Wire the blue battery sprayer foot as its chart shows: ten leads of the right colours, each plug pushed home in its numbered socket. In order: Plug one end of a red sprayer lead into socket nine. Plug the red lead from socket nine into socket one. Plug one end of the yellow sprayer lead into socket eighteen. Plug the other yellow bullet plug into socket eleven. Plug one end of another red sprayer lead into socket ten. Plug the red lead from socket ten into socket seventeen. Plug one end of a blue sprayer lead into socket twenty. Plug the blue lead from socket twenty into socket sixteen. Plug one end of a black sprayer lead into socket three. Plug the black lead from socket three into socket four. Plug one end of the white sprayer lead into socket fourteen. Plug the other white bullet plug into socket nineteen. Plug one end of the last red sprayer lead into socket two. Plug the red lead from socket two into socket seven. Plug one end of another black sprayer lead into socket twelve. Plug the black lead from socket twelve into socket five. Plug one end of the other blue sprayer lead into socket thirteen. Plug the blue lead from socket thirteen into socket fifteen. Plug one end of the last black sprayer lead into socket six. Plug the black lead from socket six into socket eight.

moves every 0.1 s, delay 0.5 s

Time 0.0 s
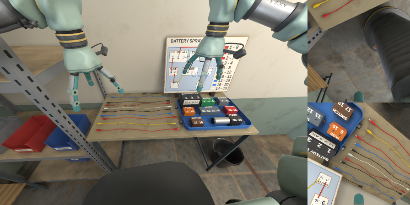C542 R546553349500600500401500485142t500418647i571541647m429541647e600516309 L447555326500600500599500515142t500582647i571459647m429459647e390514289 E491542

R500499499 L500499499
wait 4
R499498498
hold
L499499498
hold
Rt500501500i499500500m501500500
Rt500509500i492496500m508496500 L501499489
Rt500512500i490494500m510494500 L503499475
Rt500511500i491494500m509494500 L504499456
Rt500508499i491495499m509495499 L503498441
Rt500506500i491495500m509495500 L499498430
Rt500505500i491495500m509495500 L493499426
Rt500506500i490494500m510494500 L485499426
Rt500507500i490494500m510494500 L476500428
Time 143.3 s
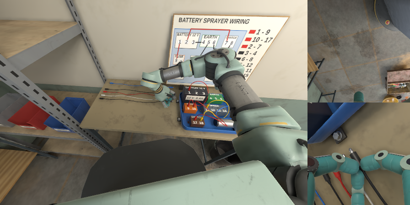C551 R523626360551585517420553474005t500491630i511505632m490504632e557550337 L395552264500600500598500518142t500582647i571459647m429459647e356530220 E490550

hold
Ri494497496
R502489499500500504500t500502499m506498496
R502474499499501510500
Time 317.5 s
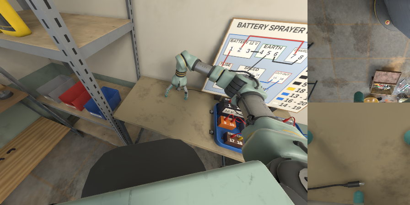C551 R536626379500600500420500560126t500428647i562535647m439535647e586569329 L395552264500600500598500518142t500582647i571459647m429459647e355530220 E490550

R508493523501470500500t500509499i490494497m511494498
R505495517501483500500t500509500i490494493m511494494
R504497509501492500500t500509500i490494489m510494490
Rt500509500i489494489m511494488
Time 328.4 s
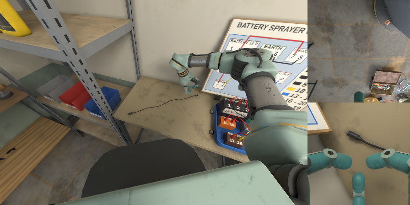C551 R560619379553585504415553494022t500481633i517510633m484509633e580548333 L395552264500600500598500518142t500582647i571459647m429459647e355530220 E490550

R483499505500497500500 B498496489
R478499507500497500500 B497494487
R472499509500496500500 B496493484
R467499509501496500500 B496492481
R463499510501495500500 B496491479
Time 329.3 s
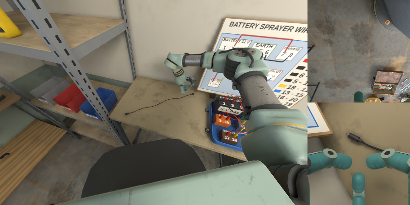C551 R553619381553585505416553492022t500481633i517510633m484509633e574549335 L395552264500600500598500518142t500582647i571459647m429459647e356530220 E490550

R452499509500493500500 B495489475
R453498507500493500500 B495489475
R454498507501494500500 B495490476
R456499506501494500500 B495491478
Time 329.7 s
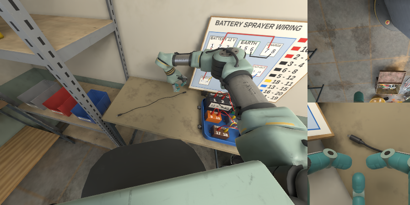C551 R540619385553585508416553487022t500481633i517510633m484509633e562550337 L395552264500600500598500518142t500582647i571459647m429459647e355530220 E490550

R458499505501495500500 B496491479
R462499503500495500500 B497492481
R468499503500496500500 B497493483
R473499502500496500500 B497494486
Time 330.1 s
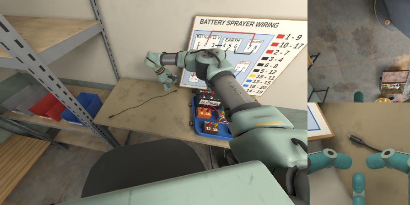C551 R525619389552585511417553481022t500481633i517510633m484509633e547551338 L395552264500600500598500518142t500582647i571459647m429459647e356530220 E490550

R478498501 B498495489
R484498500501497501500 B499497492
R489499499 B499498495
hold
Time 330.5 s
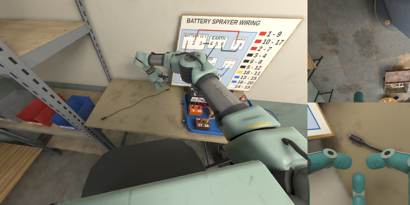C551 R511619391551585515419553477022t500481633i517510633m484509633e532553336 L395552264500600500598500518142t500582647i571459647m429459647e356530220 E490550

hold
R501498498500500500500
R502498499
hold
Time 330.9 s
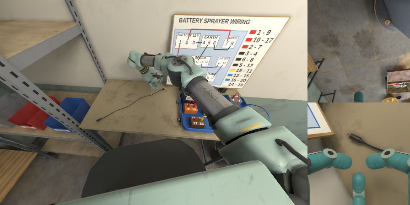C551 R504619392551585516419553474022t500481633i517510633m484509633e523555333 L395552264500600500598500518142t500582647i571459647m429459647e356530220 E490550

hold
hold
R506502498500494501500
R511505498499487502500
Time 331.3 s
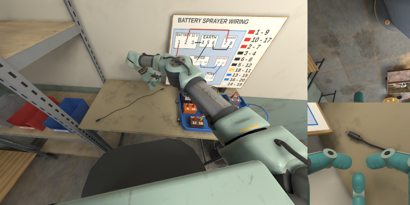C551 R501619392550585517419553473022t500481633i517510633m484509633e522555333 L395552264500600500598500518142t500582647i571459647m429459647e356530220 E490550

R515508498499481502500
R517509498499479502500
R516509498500478501500
R516509498500478501500
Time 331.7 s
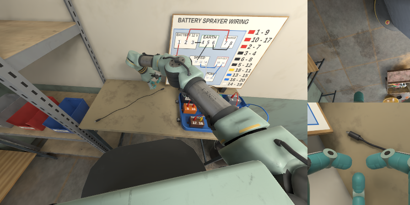C551 R501619392550585517420553473022t500481633i517510633m484509633e521555333 L395552264500600500598500518142t500582647i571459647m429459647e356530220 E490550

R516509499501478500500
R516509499501479500500
R515511498501480499500
R514512498501482499500
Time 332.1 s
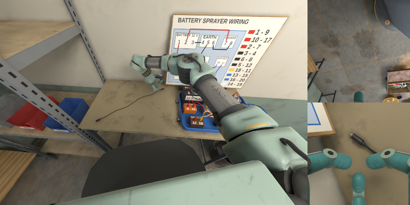C551 R505622392545586525425551457022t500481633i517510633m484509633e532554336 L395552264500600500598500518142t500582647i571459647m429459647e356530220 E490550

R511513498500486499500
R508512500500491500500
R505512500
R503511500
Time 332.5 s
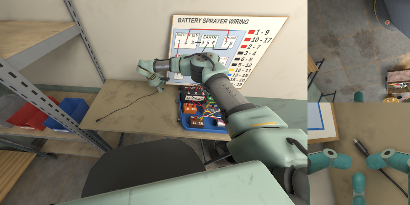C551 R510625392538586536437552442022t500481633i517510633m484509633e545554338 L395552264500600500598500518142t500582647i571459647m429459647e356530220 E490550

R503508500
R503504500501500500500t500499500
hold
Rt500504500i497498500m504498500
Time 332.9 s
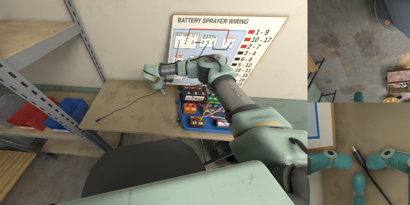C551 R512630392532585541447552433021t500481633i517510633m484509633e552556338 L395552264500600500598500518142t500582647i571459647m429459647e355530220 E490550

Rt500505500i496498500
R502500499i496498500m504498500
Rt500504500i496498500m505498500
Rt500504500i496498500m504498500
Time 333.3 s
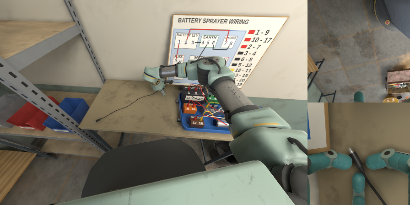C551 R513632393532585542448553433021t500481632i516510632m484509633e553558338 L395552264500600500598500518142t500582647i571459647m429459647e356530220 E490550

Rt500504500i496498500m504498500
Rt500499500i500500501
Rt500501499i497498498m503499498
Rt500502498i495497496m505498496
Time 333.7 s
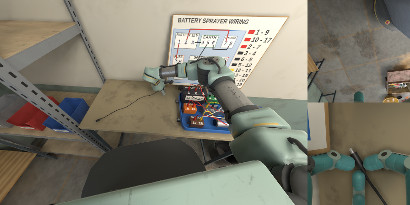C551 R513632393533585542448553433013t500486632i513508632m488507633e553558338 L395552264500600500598500518142t500582647i571459647m429459647e356530220 E490550

Rt500504498i494497496m505497496
hold
hold
R499495497t500503499i493496495m507497495
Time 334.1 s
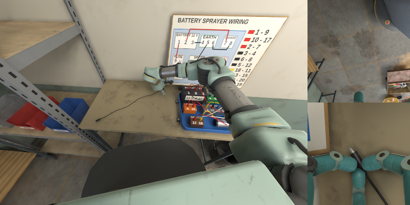C551 R513632393532585542448553433008t500488632i511507633m490505633e553558338 L395552264500600500598500518142t500582647i571459647m429459647e356530220 E490550

R496490494t500502500i494497496m506498496
R493483491t500500501i495497497m505498497
R491477489
R490472488t500501500i495498497m505498497
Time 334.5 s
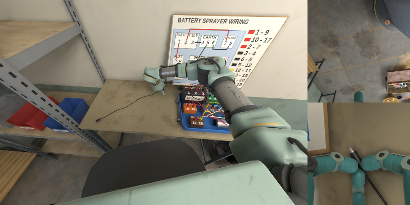C551 R513632393532585542448553433006t500490631i511506633m490505633e553558338 L395552264500600500598500518142t500582647i571459647m429459647e356530220 E490550

R490471488
R493477491
hold
hold
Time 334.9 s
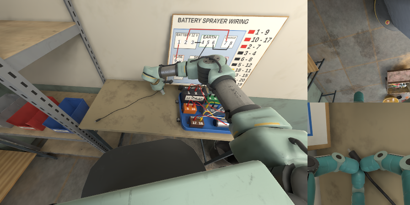C551 R511630391532585542448553433003t500491631i510505632m492504632e553556338 L395552264500600500598500518142t500582647i571459647m429459647e355530220 E490550

hold
hold
R506485497498502504500
R513471494497504508500
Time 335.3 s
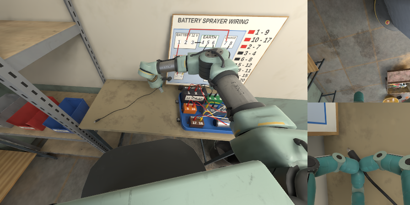C551 R508622388532585542448553433002t500492631i510504632m492503632e552550338 L395552264500600500598500518142t500582647i571459647m429459647e356530220 E490550

R526454490496507513500e543473495
R538446485495509516500e559470490
R549441481494511519500
R556440478492512520500t500501500
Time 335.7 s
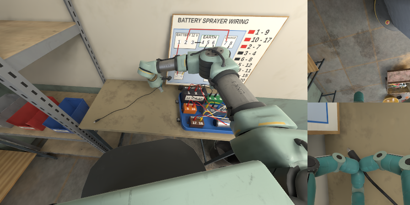C551 R508621388532585542448553433002t500492631i510504632m492503632e552549338 L395552264500600500598500518142t500582647i571459647m429459647e356530220 E490550

R560440477491513521500i494498497m506498497
R563443477491513520500t500502499i494498496m507498496
R569455475490513520500i493497496m507497496
R575469474490513519500
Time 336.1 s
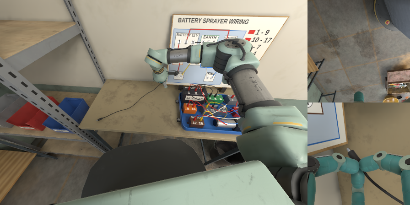C551 R515608385524590536437543435002t500492631i510504632m492503632e563543336 L395552264500600500598500518142t500582647i571459647m429459647e356530220 E490550

R580483473489513519500t500502499
R584492474488513519500
R585497475487513518500
R586499477487513518500
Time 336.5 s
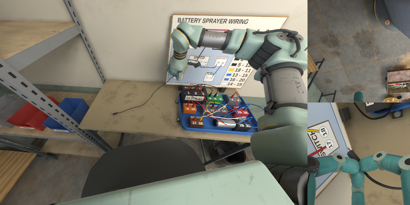C551 R533590378507596526421521442002t500492631i509504632m492503632e587536328 L395552264500600500598500518142t500582647i571459647m429459647e355530220 E490550

R585503480486513517500t500503499
R584508483486513517500t500502499
R579522490485513516500t500501500i495499497m506498497
R571536495485512515500
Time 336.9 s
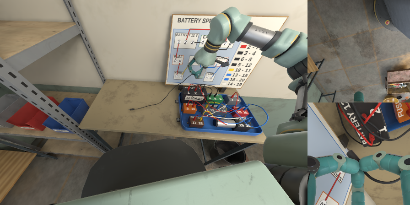C551 R557585370489598515412498453002t500492631i509504632m492503633e610538314 L395552264500600500598500518142t500582647i571459647m429459647e355531220 E490550

R553550500487510513500
R535556501490508509500
R518552501t500502499m506498496
R507542500i494498497
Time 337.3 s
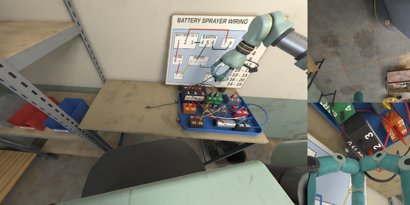C551 R583586363472596503409474468001t500492631i509504633m492503633e624543299 L395552264500600500598500518142t500582647i571459647m429459647e355531220 E490550

R502526499
R500513498
hold
hold
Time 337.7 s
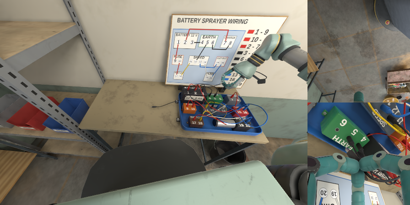C551 R599601363458591493411458482001t500492631i509504633m492503633e627549296 L395552265500600500598500518142t500582647i571459647m429459647e355530220 E490550

hold
hold
hold
R499498499
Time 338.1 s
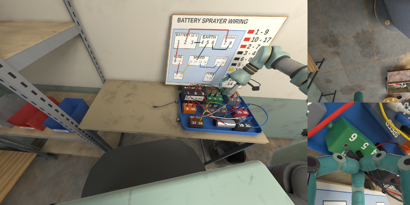C551 R600610363458590493411457484001t500492631i509504633m492503633e626553297 L395552264500600500598500518142t500582647i571459647m429459647e355530220 E490550

R498498499
hold
hold
hold
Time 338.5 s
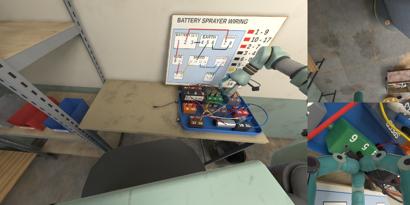C551 R600610363458590493411457484001t500492631i509504633m492503633e627553297 L395552264500600500598500518142t500582647i571459647m429459647e355530220 E490550

hold
R500502499498500507500i494498496
R501504499496500513500
R501506499496500514500
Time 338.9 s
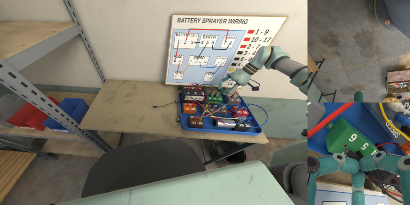C551 R600610363458590493411457484001t500492631i509504633m492503633e626553297 L395552264500600500598500518142t500582647i571459647m429459647e355530220 E490550

R501505499
R499504499
R500503499
R500503499
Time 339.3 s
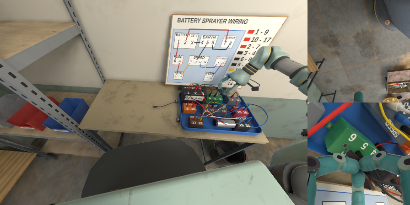C551 R600611363456589492412455484001t500492631i509504633m492503633e626553297 L395552264500600500598500518142t500582647i571459647m429459647e355530220 E490550

hold
R501501499m507497495
R502501499t500503499i493497495
R504501500m508496495
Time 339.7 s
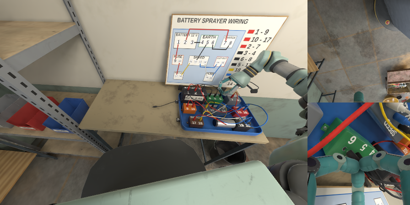C551 R600612363447584489417445486001t500492631i509504633m492503633e625555299 L395552264500600500598500518142t500582647i571459647m429459647e355530220 E490550

R504501500t500504498i492496494m509496494
R505501500i491496494m509495493
R505501500
R505501499
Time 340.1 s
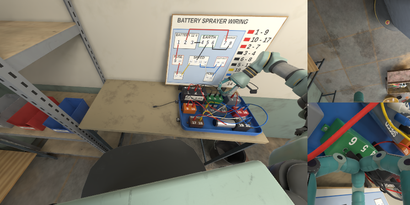C551 R600613363446584490417445486001t500493631i509504633m492503633e625556300 L395552264500600500598500518142t500582647i571459647m429459647e355530220 E490550

R504501499500500499500
R503501499501500495500
R502501499502500491500
R501501499503500486500
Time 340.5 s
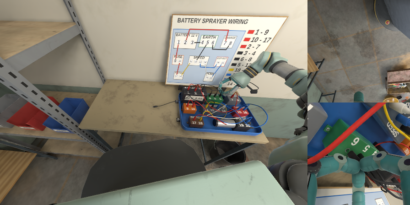C551 R601613364446584490418445486001t500493631i509504633m492504633e624556300 L395552264500600500598500518142t500582647i571459647m429459647e355530221 E490550

R500501499503500483500e505491494
R500501498503500481500
R499501498504500479500
R499501498504500477500
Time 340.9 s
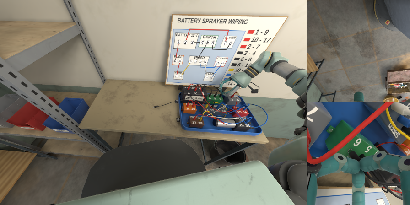C551 R602613364447584490417446485001t500494631i509504633m492504633e624556300 L395552265500600500598500518142t500582647i571459647m429459647e355530221 E490550

R499501498505500476500
R499501497505500476500
R499501497505500476500
R500501498504500482500
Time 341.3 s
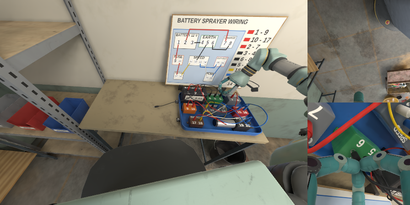C551 R602613364463593493409463484001t500494631i509504633m492504633e626553298 L395552265500600500598500518142t500582647i571459647m429459647e355530221 E490550

hold
hold
hold
hold
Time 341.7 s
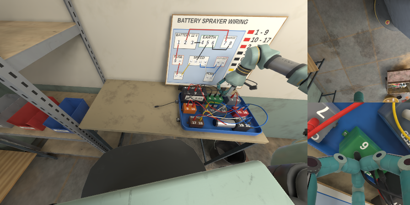C551 R602613364487599497402487482001t500493631i509504633m492504633e627551297 L395552265500600500598500518142t500582647i571459647m429459647e355530221 E490550

R502502499t500505496i489495492m511495492
R503503500t500509493i484492487m516492487
R503505500t500511491i481491484m519490484
R503506500
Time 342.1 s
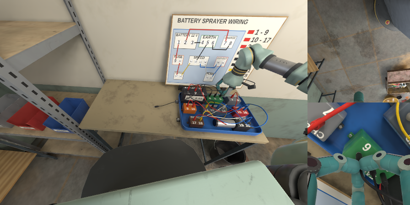C551 R602613364499600500402500482001t500493632i509504633m492503633e627550297 L395552265500600500598500518142t500582647i571459647m429459647e355530221 E490550

R503508499
R503510499
R504511499
R504511499
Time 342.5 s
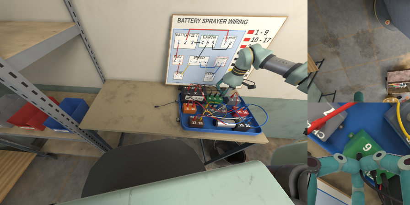C551 R603613364500600500402500482001t500493631i509504633m492504633e627550297 L395552265500600500598500518142t500582647i571459647m429459647e355530221 E490550

R504509500
R504508499
hold
hold
